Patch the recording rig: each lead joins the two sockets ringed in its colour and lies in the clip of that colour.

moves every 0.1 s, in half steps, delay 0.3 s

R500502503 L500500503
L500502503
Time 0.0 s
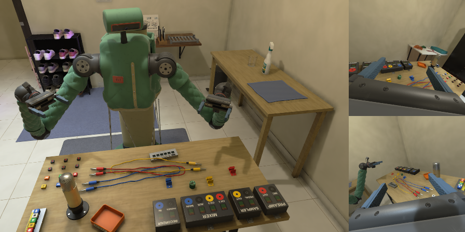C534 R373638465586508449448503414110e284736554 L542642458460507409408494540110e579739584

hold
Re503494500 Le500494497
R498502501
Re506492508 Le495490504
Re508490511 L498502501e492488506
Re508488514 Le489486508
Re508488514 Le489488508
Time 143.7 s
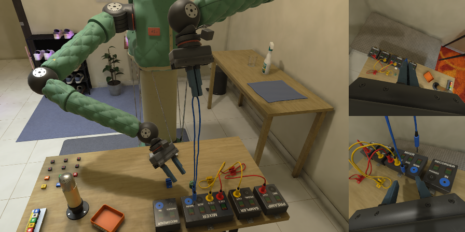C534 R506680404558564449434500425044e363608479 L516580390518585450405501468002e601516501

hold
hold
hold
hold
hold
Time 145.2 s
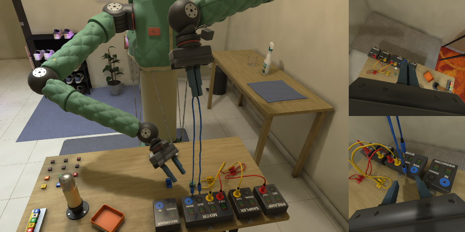C534 R506680404558564449434500425044e363608479 L516580390518585450405501468002e601516501

hold
hold
hold
hold
hold
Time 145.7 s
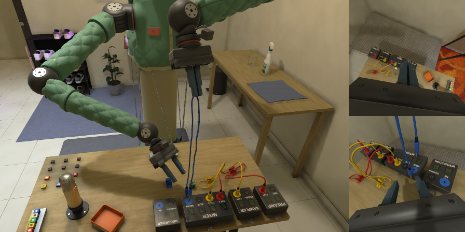C534 R506680404558564449434500425044e363608479 L516580389518585450405501468002e601516501

hold
hold
hold
hold
hold
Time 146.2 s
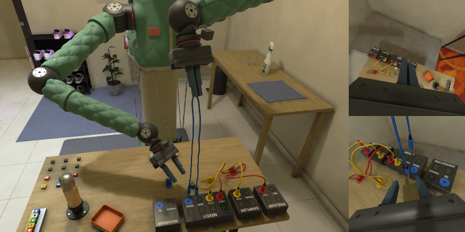C534 R506680404558564449434500425044e363608479 L516580389518585450405501468002e601516501

hold
hold
hold
hold
hold
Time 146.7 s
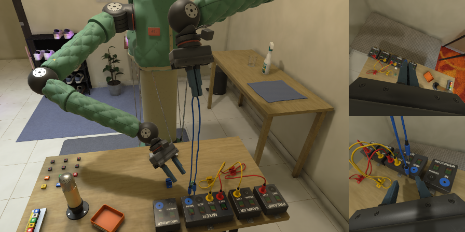C534 R506680404558564449434500425044e363608479 L516580389518585450405501468002e601516501

hold
hold
hold
hold
hold
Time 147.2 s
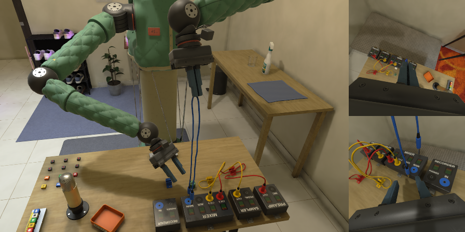C534 R506680404558564449434500425044e363608479 L516580389518585450405501468002e601516501

hold
hold
hold
hold
hold
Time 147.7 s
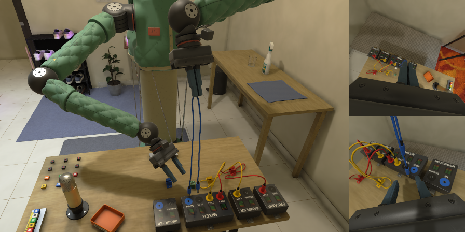C534 R506680404558564449434500425044e363608479 L516580390518585450405501468002e601516501

hold
hold
hold
hold
hold
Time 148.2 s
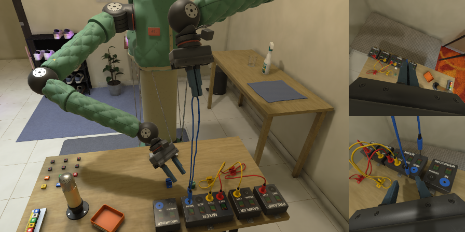C534 R506680404558564449434500425044e363608479 L516580389518585450405501468002e601516501

hold
hold
hold
hold
hold
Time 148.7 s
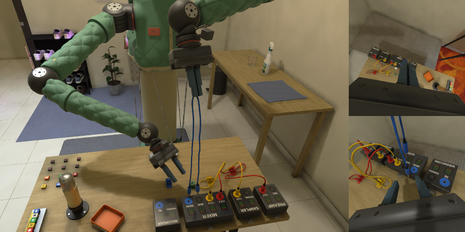C534 R506680404558564449434500425044e363608479 L516580390518585450405501468002e601516501

hold
hold
hold
hold
hold
